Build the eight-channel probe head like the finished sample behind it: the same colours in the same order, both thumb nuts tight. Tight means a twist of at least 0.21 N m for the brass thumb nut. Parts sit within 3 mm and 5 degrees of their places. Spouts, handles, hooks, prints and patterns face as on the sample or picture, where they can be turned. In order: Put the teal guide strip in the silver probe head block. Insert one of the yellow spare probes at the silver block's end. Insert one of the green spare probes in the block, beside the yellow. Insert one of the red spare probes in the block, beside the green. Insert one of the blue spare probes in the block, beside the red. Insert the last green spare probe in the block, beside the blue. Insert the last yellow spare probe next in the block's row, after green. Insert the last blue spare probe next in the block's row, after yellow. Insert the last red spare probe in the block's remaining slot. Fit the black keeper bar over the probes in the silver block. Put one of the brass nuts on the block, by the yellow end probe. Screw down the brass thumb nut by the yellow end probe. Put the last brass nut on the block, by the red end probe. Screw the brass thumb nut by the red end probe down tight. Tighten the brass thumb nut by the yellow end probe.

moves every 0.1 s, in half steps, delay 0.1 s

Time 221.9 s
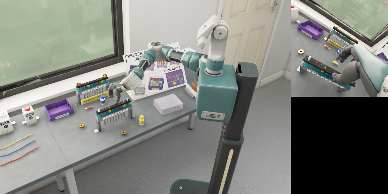C537 R459744568480598501445488583040t515519624i524574626m506574626r490540566l479539560e519697621

R520500512e514496518 B508507502
R517498511e513496516 B506506502
R516498510 B505506501
R514498506 B505505501
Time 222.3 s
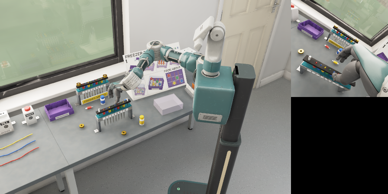C537 R459744568480598501445488582040t515519624i524574626m506574626r490540566l479539560e518697622

R512500505 B504504501
R507500505 B503503501
R506498503 B502502501
hold
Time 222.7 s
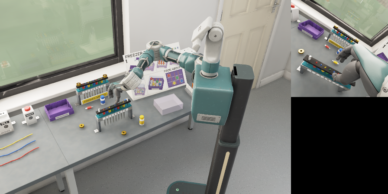C537 R459744568480598501444488582040t515519624i524574626m506574626r490540566l479539560e518697622

hold
hold
hold
Re498472501
Re496444500
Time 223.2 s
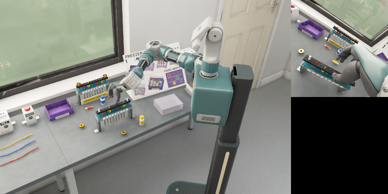C537 R459744568480598501444488582040t515519624i524574626m506574626r490540566l479539560e517695622

R503498496
hold
hold
R502502499
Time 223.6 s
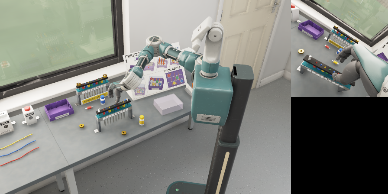C537 R459743568480598501444488582040t515519624i524574626m506574626r490540566l479539560e517690622

hold
hold
Re493380479
Re488300443
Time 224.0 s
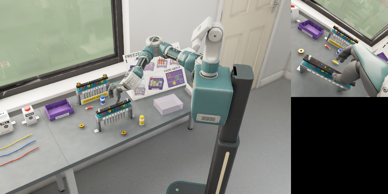C537 R459745568480598501444488582040t515519624i524574626m506574626r490540566l479539560e516684620

hold
hold
hold
R502500504499500498500
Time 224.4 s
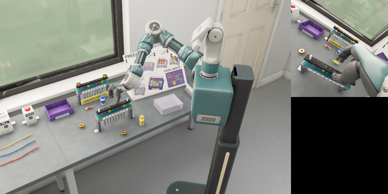C537 R459743568479598501444487582040t515519624i524574626m506574626r490540566l479539560e515665614

R503492496
R505478493
R510466484502500499500
R516464474503500496500
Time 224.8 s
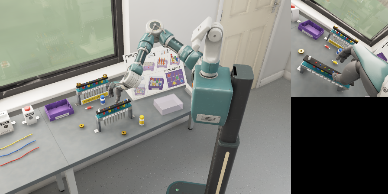C537 R460740567480598501444488582040t515519624i524574626m506574626r490540566l479539560e516663614

R524478458502498490500
R532508445499496485500
R536538439499496480500e465512459
R536560439500496478500e457526452
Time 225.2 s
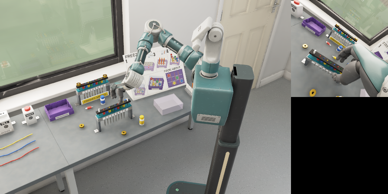C537 R465739559488599501442492581040t515519624i524574626m506574626r490540566l479539560e514662610

R533576442499496480500e457536452
R530588453499496485500
R523594466
R516598478
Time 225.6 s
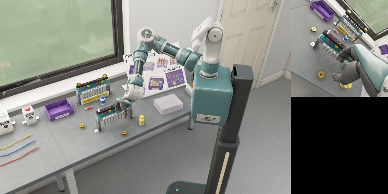C537 R472758548500600500440500580040t515519624i524574626m506574626r490540566l479539560e503672599

R509594486499500498500e478562475
R503582494e484550479
R503564496e492546493
R503546496e498552505
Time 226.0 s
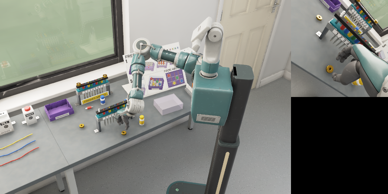C537 R473776546501600500440501580040t515519624i524574626m506574626r490540566l479539560e500684595

R502528499e502548512
R502512499
hold
hold
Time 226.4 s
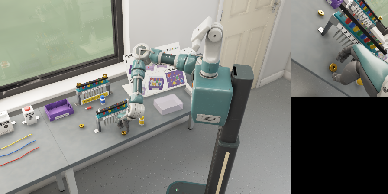C537 R473780546501600500440501580040t515519624i524574626m506574626r490540566l479539560e500690596

hold
hold
R501500497
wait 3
R499510498501500502500
R497524499
R499532498
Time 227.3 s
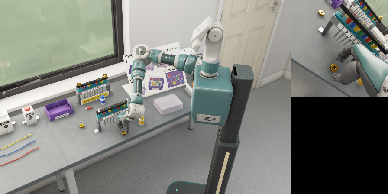C537 R472781546501600500440500580040t515519624i524574626m506574626r490540566l479539560e500691596

R502530499e501530497
R504518498e503522505
hold
hold
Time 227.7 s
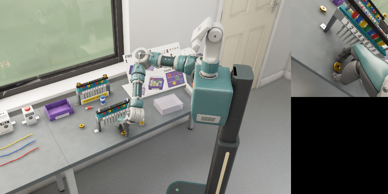C537 R472786546501600500440500580040t515519624i524574625m506574626r490540566l479539560e500696595

hold
Rt500502500i500497500m500497500
Rt500505500i500495500m500494500
Ri500495500
Rt500504500i500494500m500494500
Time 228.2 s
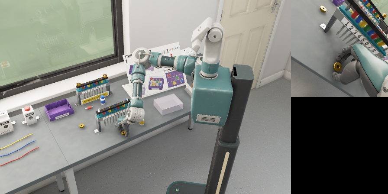C537 R472786546501600500440500580031t515523624i524569626m506570626r490540566l479539560e500696595

Rt500503500i500494500m500494500
Rt500503500i500494500m500494500
Rt500504500i500494500m500494500
Rt500499500i500494500m500499500
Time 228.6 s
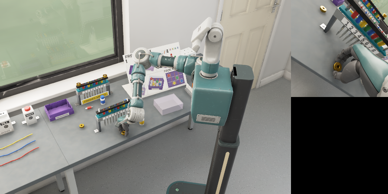C537 R472786546501600500440500580023t515525624i524563626m506563626r490540566l479539560e500696595

Rt500502499i499498499m500498499
Rt501508498i499498498m500497498r500500498l500500499
Rt501513497i499497498m500495497r500500497l500500497
Rt501509498i500497499m500497498
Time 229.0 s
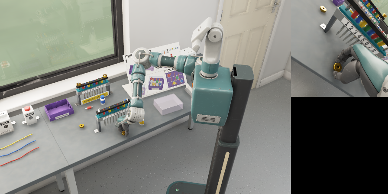C537 R472786546501600500440500580022t515526624i524562625m507562625r490540565l479539559e500696595

R501496497m500496499r500500497l501500497
R501484497i499496499r500500497l501501498
R501468497l501501498
R502444499t500508499m499495498r500500497l500500498
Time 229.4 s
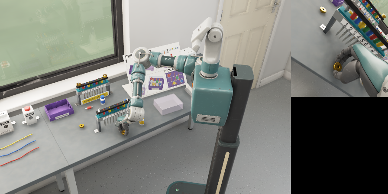C537 R472784546501600500440500580021t515526624i524563625m507563625r490540561l479540556e500695596

R502424499l500500498
R500414500r500501497l500500498e508444516
R501412497t501510498i499495499l500501498e508440512
R501412497t501511497m500495498r500501498l500501498
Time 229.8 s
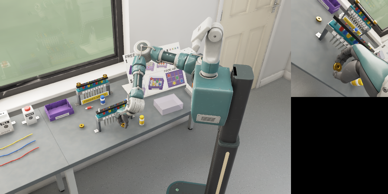C537 R472767546500600500440500580021t515526624i524562625m506562625r490541558l479540553e502683599

R501414497t501512497i499494499m500494498
R500412500r499501499l500501499
R497412504501500502500i499493498r499501499l500501499e518448513
R493420522e527450526
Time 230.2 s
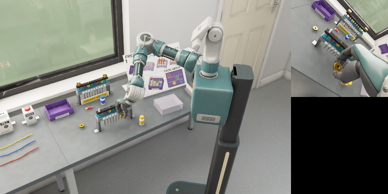C537 R472749547500600500440500580021t515527624i524562626m506562625r490542557l478542551e505673602

R486432543500502500500
R482448570500506500500
R487462588500508500500
R505472597502510499500e562488572
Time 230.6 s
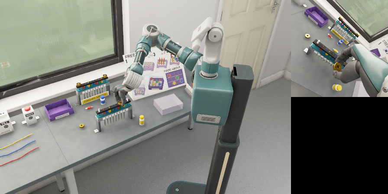C537 R469737560500600500442500582021t515527624i524562626m506562625r490542556l478542551e514667614

R524480594502510499500
R537494580500508500500
R539512563
R528524537502502499500
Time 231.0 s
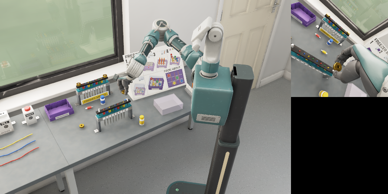C537 R475736578500600499447501585021t515527624i524562626m506562625r490542556l478542551e527668627

R515528515502502499500
R503518501
R502508499
hold
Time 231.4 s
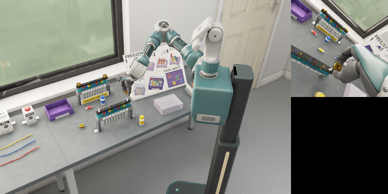C537 R476740580501600500447500585021t515527624i524562626m506562625r490542556l478542551e528670629

hold
R503512496
R501526497e494508497
R502534499503500501500
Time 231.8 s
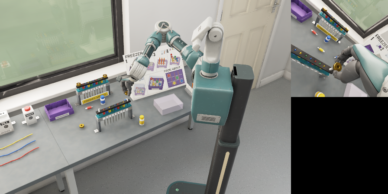C537 R477742580501600500447501585021t515527624i524562626m506562625r490542556l478542551e528671629

R502530499
R504524498
R501514497
R501506497
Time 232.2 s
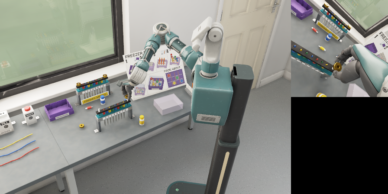C537 R477748581500600501447499585021t515527624i524562626m506562625r490542556l478542551e526674628

hold
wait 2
R503502496
R503508496
R501512497
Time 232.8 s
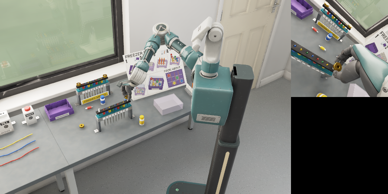C537 R477749580500600501448499585021t515527624i524562626m506562625r490542556l478542551e526674628

R501510497
hold
hold
hold
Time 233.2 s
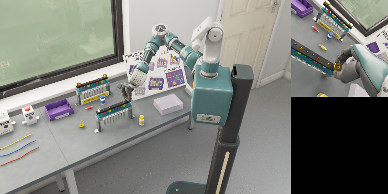C537 R477751581500600501448499585021t515527624i524562626m506563626r490542556l478542551e526675628

R503498496
Rt501509498i499495498m500495498r500501500
Rt500503500i500498500m500498500
Rt500499500i500501500m500501500r500499500
Rt500499500i500501500m500501500r500499500
Rt500498500i500502500m500502500
Rt500497500i500502500m500502500
Rt500494500i500507500m500507500r500500501l500499501
Rt501493500i500509500m500510499r500498503
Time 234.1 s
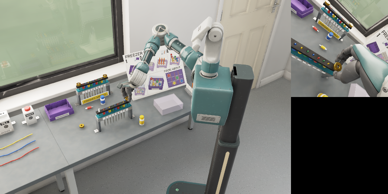C537 R477751580500600501447499585027t514524624i524565626m506566626r490541556l478542551e525675628

Rt501496500m500507499r500499506l501498505
Rt501499500r500499504l501499503
Ri500501499r500500503l501499506
Rr500500502l500499504
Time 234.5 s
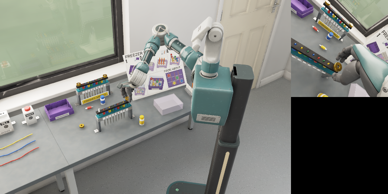C537 R477751580500600501447499585040t515519624i524574626m506574625r490540561l479540555e526675628

R502500499r500500502l500499504
R499500503r500500502
R498502505498500501500r500500502
R498500505r500500502
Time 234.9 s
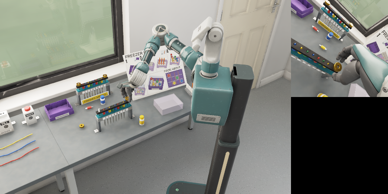C537 R476751581500600501447499585040t515519624i524574625m506574625r490540564l478539559e526675628

hold
R501498497
hold
hold
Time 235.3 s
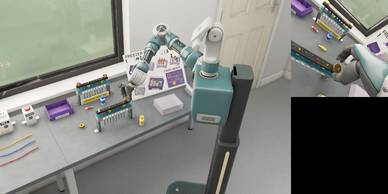C537 R476751582500600500448500585040t515519624i524574625m506574625r490540566l478539559e527676629

hold
Rl500500498
hold
hold
Rl501500498
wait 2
Rl500499499
Rl500499499
Rl500499499
Rl501500499
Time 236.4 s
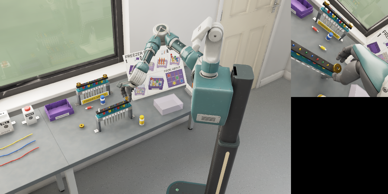C537 R476751582500600500447500585040t515519624i524574625m506574625r490540566l479538555e527676629

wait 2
R496500502l500500499
R489500506
R486500503
R483498502
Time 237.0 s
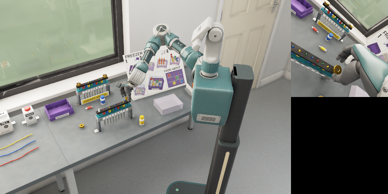C537 R474751582500600500447500585044t514516625i524574625m506574625r490540566l479538554e527676629

R481498503t501504500
R479500507e500492500
R482500514e503496501
R487498518
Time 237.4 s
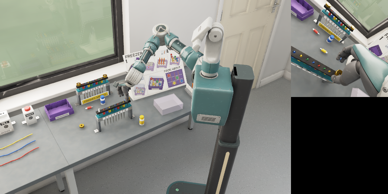C537 R470751584500600500447500585046t516513625i524574625m506574625r490540566l479538554e526675628

R496498522
R501500524
R510500524
R517500520
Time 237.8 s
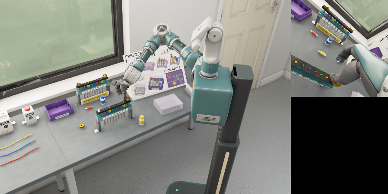C537 R469751588500600500448500585042t523517625i524574625m506574625r490540566l479538554e529676630

R525500514
R530500505
R531500495
R528502488
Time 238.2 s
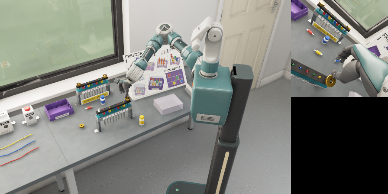C537 R474751591499600500448500586032t517527624i524574625m506574625r490540566l479538554e533676633

R524502481
R517502476
R509502470e486492491
R502500470e483492489
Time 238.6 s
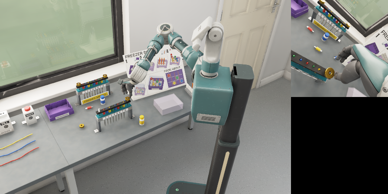C537 R477751587500600500448500585035t512524624i524574625m506574625r490540566l479538554e531676632

R495500473
R486500478
R480500483
R477498490
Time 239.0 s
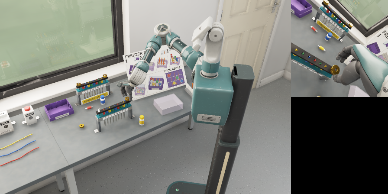C537 R475751583500600500447500585044t510515624i524574625m506574625r490540566l479538554e527675629

R477498499
R476498506
R482500514
R487500518
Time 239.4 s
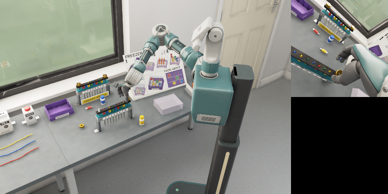C537 R470751584500600500447500585046t516513625i524574625m506574625r490540566l479538554e526676628

R496500522
R503498523
R512500523
R519500519
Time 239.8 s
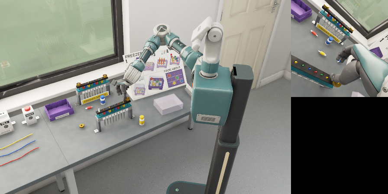C537 R469751588499600500448500585042t523517625i524574625m506574625r490540566l479538554e529676631

R525500514
R528500506
R529502496e510498506
R528502488e507494505
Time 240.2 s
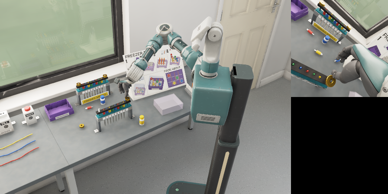C537 R473751591499600500448500586032t518527624i524574625m506574625r490540566l479538554e533676633

R524502481
R518502475
R510500472
R502500470
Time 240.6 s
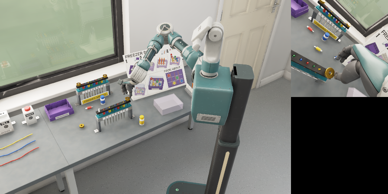C537 R477751588500600500448500585035t511524624i524574625m506574625r490540566l479538554e531676632

R492500472
R485500476
R480500483
R477498490
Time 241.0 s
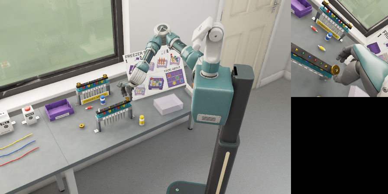C537 R475752583500600500447500585044t510516624i524574625m506574625r490540566l479538554e527676629

R477498499
R479498507
R482500514
R487500518
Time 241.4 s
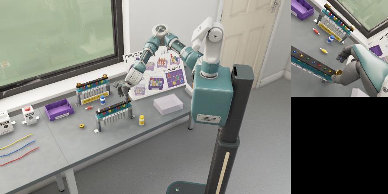C537 R470752584500600500447500585046t516513625i524574625m506574625r490540566l479538554e526676628

R496500522
R503500523
R512500523e522494516
R519500519
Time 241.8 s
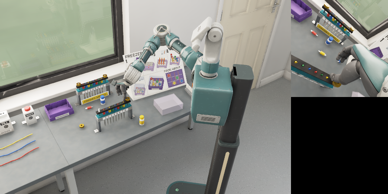C537 R469752588499600500448500585042t523517625i524574625m506574625r490540566l479538554e529676630

R525500514
R530500505
R529502496
R528502488
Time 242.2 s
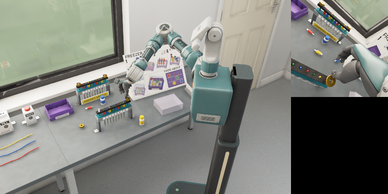C537 R473751591499600500448500585032t517527624i524574625m506574625r490540566l479538554e532676633

R524502481
R518502475
R510502472
R503502471
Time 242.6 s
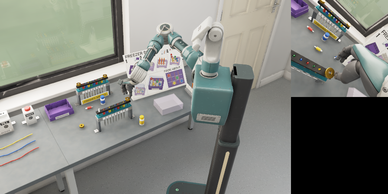C537 R477752588500600500448500585035t511525624i524574625m506574625r490540566l479538554e531676632

R492500472
R487498475
R489498483
hold
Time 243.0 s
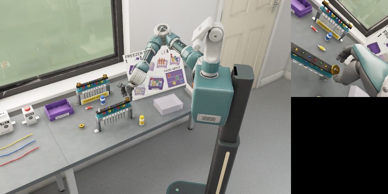C537 R475752583500600500447500585043t511517624i524574625m506574625r490540566l479538554e527676629

hold
hold
R492498497
R482498496
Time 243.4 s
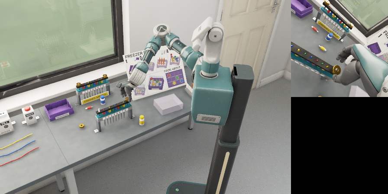C537 R475752583500600500447500585044t512515625i524574625m506574625r490540566l479538554e527676629

R475500499
R476500506
R482500514e504496503
R490498519
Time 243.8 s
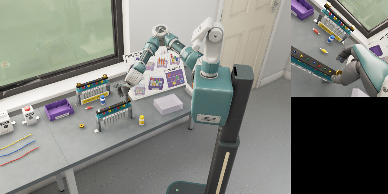C537 R470752584500600500447500585046t516513625i524574625m506574625r490540566l479538554e526676628

R496498522
R503500523
R512500523
R519500519
